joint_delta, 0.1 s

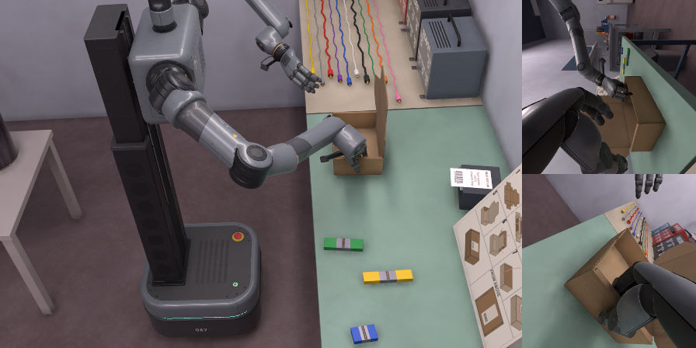R joints 53 55 -70 96 91 -39 -55, 588 -101 839, 27 1 -96, -2 100 0, 4, tips 17 35 123, 24 56 125, 6 56 124, -13 55 121. L joints 41 99 -77 122 -128 -23 147, 464 197 944, 81 -17 -56, 1 96 -28, 61, tips 17 -8 123, 27 -85 125, 6 -85 125, -16 -86 121. Torso joints 684. Base. Camera 410 -1507 2181, -6 72 -69, 100 2 -7

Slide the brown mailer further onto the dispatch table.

R501497497496498503500502t500500500i500501500m500501500r500501500 L500498500498499500501499t500500500i500500500m500500500r500500500 B500500500
